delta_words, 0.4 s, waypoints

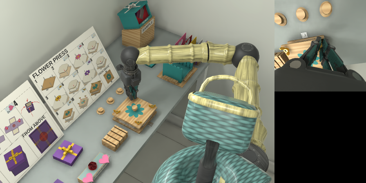R -29 1274 1216, 1 100 0, 87 0 49, 7. Base. Camera 2143, 0 72 69, 100 0 0

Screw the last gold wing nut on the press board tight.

R right 0 cw 48 close 7 B500500500
